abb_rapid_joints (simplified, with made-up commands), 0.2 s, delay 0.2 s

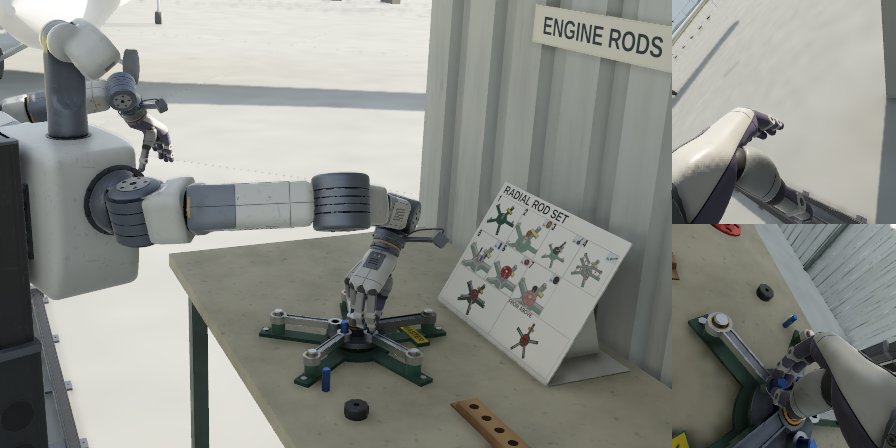R joints 102 48 -120 83 -70 108 11, 473 -375 66, -5 2 -100, -94 -33 4, 7, tips 15 35 124, 24 57 125, 6 56 125, -10 43 56, -22 42 51. L joints 99 90 -85 120 -113 80 -124, 470 451 202, 0 0 -100, -91 -42 0, 96, tips 15 12 123, 21 -106 124, 4 -106 125, -13 -107 122, -28 -104 102. Torso joints 683. Base. Camera -609 -1533 796, 61 72 -32, 77 -64 3
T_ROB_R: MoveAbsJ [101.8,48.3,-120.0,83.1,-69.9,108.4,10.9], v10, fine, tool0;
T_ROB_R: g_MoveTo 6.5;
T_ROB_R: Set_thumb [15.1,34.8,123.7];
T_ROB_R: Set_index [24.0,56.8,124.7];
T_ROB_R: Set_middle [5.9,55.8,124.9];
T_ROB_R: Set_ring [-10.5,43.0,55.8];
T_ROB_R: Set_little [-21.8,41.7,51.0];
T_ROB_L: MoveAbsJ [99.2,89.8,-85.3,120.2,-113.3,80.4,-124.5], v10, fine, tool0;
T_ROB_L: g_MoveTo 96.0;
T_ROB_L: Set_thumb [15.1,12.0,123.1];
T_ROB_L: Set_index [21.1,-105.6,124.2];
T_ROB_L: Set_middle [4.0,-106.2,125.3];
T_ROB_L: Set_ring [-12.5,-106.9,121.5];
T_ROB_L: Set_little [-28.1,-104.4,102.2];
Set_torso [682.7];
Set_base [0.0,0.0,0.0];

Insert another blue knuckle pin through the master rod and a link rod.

T_ROB_R: MoveAbsJ [101.9,48.4,-120.0,83.1,-69.8,108.5,10.9], v10, fine, tool0;
T_ROB_R: g_MoveTo 16.5;
T_ROB_R: Set_thumb [15.0,27.6,124.1];
T_ROB_R: Set_index [24.1,63.8,125.3];
T_ROB_R: Set_middle [6.0,63.9,125.4];
T_ROB_R: Set_ring [-10.6,42.6,56.7];
T_ROB_R: Set_little [-21.4,41.7,50.9];
